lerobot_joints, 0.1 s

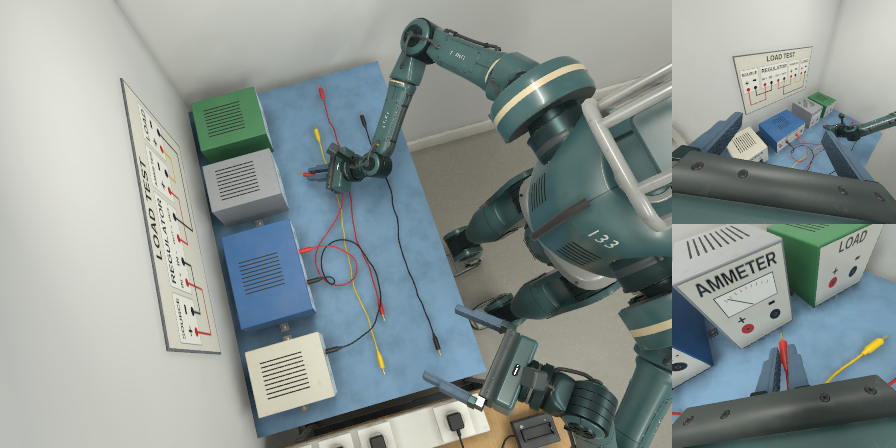R joints 27 65 -68 106 -7 -66 -75, 463 -431 65, 67 -46 -57, -55 -84 3, 11. L joints 49 40 -14 134 -107 74 4, 425 100 496, 58 -75 -30, -81 -56 -18, 110. Torso joints 484. Base. Camera 560 69 1291, -7 -27 -96, -90 43 -5
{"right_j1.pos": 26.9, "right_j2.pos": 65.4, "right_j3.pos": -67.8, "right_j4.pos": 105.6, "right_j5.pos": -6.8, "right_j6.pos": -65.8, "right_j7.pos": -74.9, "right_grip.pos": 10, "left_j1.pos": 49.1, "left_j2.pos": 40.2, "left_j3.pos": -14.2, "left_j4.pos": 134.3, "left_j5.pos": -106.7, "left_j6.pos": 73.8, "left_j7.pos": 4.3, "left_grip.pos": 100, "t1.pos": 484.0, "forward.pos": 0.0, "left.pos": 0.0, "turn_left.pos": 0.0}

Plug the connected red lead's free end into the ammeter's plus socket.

{"right_j1.pos": 27.3, "right_j2.pos": 67.0, "right_j3.pos": -68.9, "right_j4.pos": 104.6, "right_j5.pos": -9.2, "right_j6.pos": -56.4, "right_j7.pos": -77.6, "right_grip.pos": 0, "left_j1.pos": 49.1, "left_j2.pos": 40.2, "left_j3.pos": -14.2, "left_j4.pos": 134.3, "left_j5.pos": -106.7, "left_j6.pos": 73.8, "left_j7.pos": 4.3, "left_grip.pos": 100, "t1.pos": 484.0, "forward.pos": 0.0, "left.pos": 0.0, "turn_left.pos": 0.0}
